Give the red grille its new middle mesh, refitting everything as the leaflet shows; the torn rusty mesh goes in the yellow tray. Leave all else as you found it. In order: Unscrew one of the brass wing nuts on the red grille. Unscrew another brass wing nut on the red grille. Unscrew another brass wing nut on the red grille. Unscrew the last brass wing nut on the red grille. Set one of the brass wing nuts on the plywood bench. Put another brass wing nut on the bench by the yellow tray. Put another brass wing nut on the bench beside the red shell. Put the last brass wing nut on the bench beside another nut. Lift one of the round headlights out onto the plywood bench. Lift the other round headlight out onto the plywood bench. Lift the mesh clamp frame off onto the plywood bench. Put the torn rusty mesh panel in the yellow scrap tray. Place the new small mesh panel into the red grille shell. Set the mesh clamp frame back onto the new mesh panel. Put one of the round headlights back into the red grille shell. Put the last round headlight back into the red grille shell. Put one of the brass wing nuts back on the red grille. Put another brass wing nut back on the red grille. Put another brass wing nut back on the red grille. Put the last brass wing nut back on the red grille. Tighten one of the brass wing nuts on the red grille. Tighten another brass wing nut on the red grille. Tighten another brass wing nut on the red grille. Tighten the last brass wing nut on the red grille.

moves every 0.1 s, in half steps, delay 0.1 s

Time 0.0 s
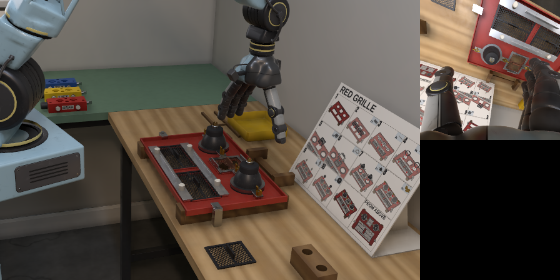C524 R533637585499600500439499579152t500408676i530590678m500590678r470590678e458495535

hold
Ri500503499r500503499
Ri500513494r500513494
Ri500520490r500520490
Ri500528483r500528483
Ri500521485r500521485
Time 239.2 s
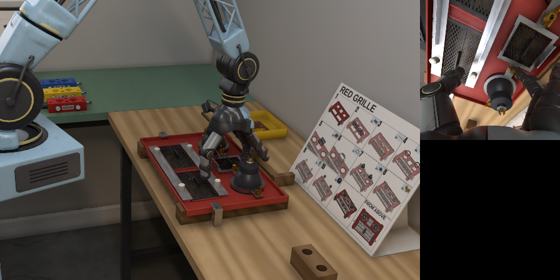C524 R517674593496600497575505565113t500433676i530624657m500569677r470623659e467506564

R498498487m500495501
R496500487498502500500m500494501
R496500487m500493501
R495500487m500492501
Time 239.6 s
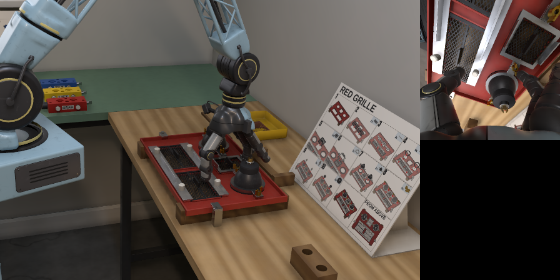C524 R517673591496600497576505565114t500433676i530624657m500570677r470623659e467505563

R491500486m500491501
R488500489m500490501
R487500491m500488502
R502500500500500500500m500487502
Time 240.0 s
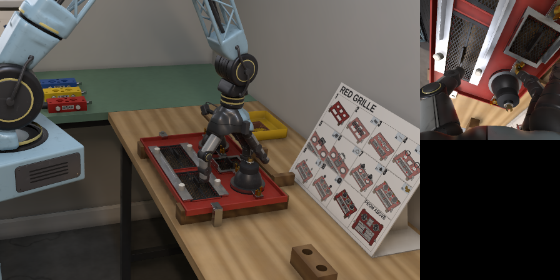C524 R516673589496600497576505565115t500433676i530624657m500572677r470623659e466505563

Rm500485502
Rm500486501
Rm500487501
hold
Rm500487500
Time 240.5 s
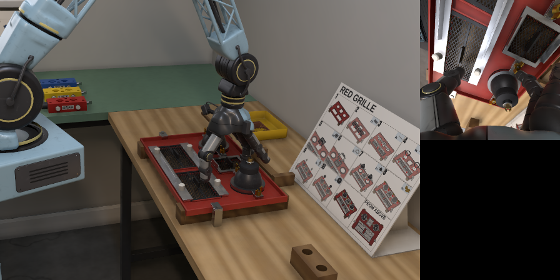C524 R517673590497600497576504565111t500433676i530624657m500567678r470623659e466505563

R495500495
R489500492500500502500m500487500
R486500489
R484500491
R485500491m500484501
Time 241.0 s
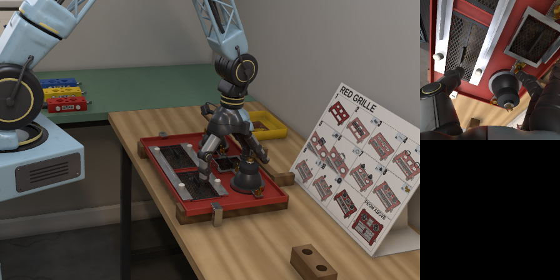C524 R516673589496600497576505565113t500433676i530624657m500569677r470623659e466505562

R487500493m500483501
Rm500481501
hold
Rm500480501
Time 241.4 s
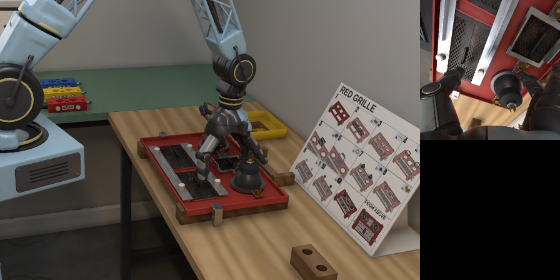C524 R515673588496600497576505564114t500433676i530624657m500570677r470623659e466504562

R495500497m500479502
R502498502m500478502
R505496507m500478501
R504492509
R500482508
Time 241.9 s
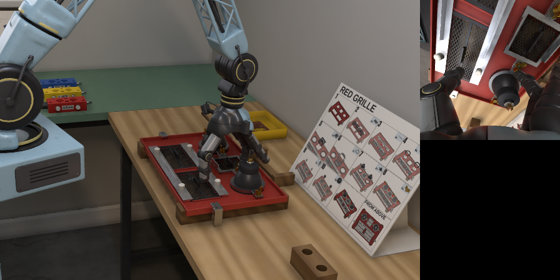C524 R517673589496600497576505564107t500433676i530624657m500563679r470623659e466505562

R497464505m500487500
R493450505m500493500
R491442513500500502500m500505500
R489452524500506502500m500514500
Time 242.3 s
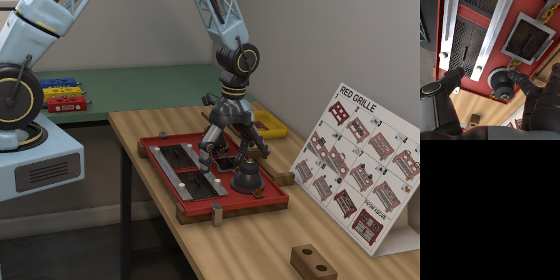C524 R517666591496600497576505565094t500432676i530624657m500549679r470623659e462501561

R485476534500518500500m500515500
R479496543500528500500m500510499
R473504552500532500500
R472508560500534500500
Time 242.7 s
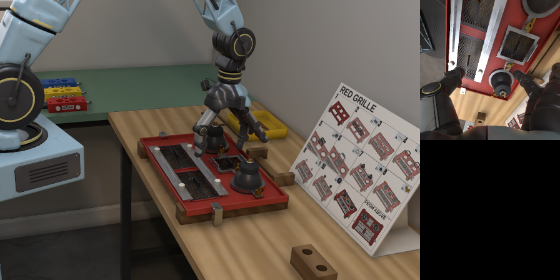C524 R513660598495600497584505555108t500432676i530624657m500564679r470623659e456498563

R469510561500532500500
R469510561500532500500
R471508562500532500500
R471508562500532500500
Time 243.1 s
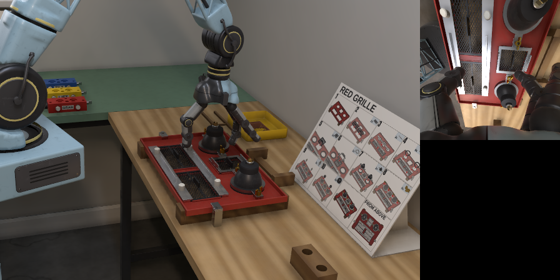C524 R506662610495600498595506532109t500433676i530624657m500565678r470623659e453500572

R472510560500532500500
R473508556502528500500
R477506544502522500500
R484504527500516500500
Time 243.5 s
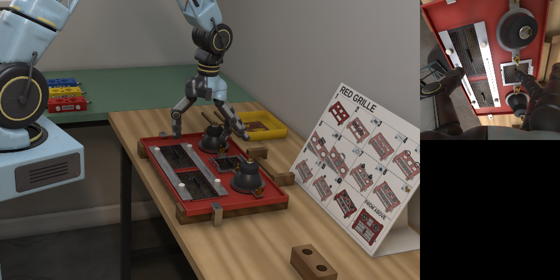C524 R500664623494600499600506508109t500433676i530624657m500565678r470623659e449502580

R493502513
hold
hold
R518502504502500500500
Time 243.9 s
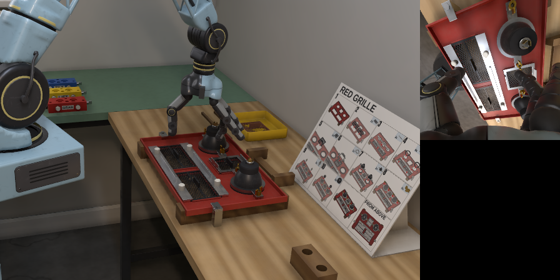C524 R498664627494600499600506501109t500433676i530624657m500565678r470623659e448502583

R533508507
R538520505
R532528504500502498500
R518528504
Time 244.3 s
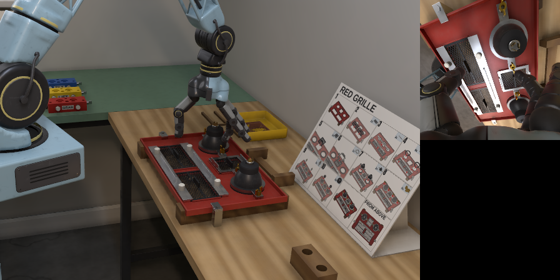C524 R503666628494600500600506501109t500433676i530624657m500565678r470623659e452505584

R506524501
R500520500
R500518500
hold
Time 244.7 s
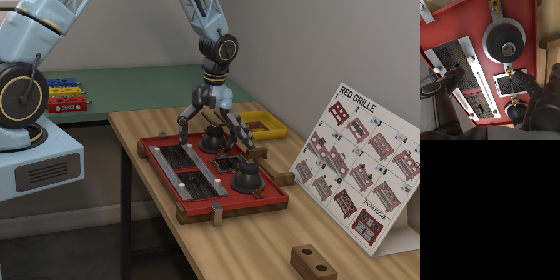C524 R505672629495600500600505500109t500433676i530624657m500565678r470623659e456509587

hold
hold
hold
R486502487
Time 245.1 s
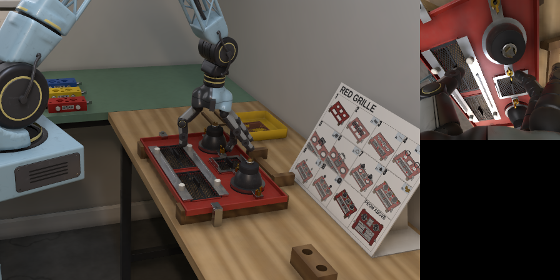C524 R505673629495600500600505500109t500433676i530624657m500565678r470623659e456509587

R474502475500498500500
R473500474
R475500481m500496501
R476500489m500494501
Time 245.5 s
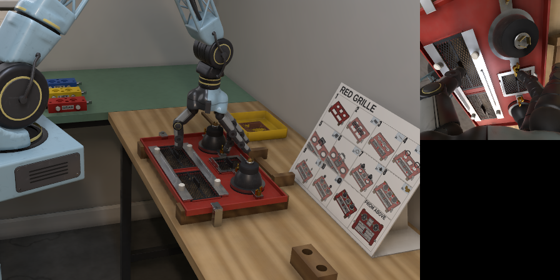C524 R502673625495600500600505501114t500433676i530624657m500570677r470623659e455507585

R478500498m500493501
R484502509m500492501
R490500518m500493501
R497500526m500494501
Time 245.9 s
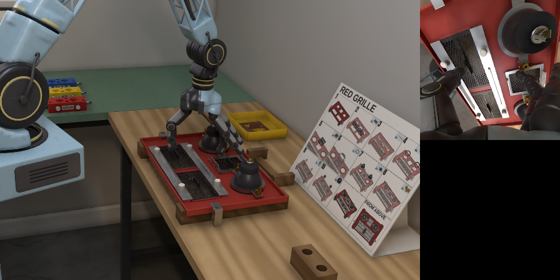C524 R497674624495600500600505501111t500433676i530624657m500567678r470623659e453506585

R502500529
R511500529
R517500526
R522500521m500503500
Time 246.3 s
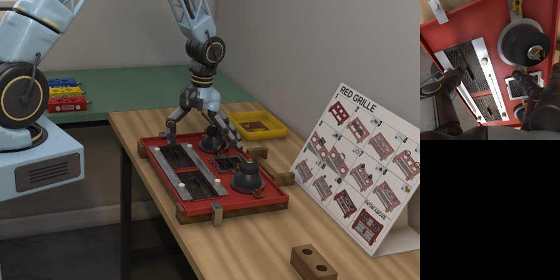C524 R497674630495600500600505500104t500433676i530624657m500560679r470623659e452507588

R524500511m500506500
R522500500m500507499
R518502491m500509499
R512502482m500509499
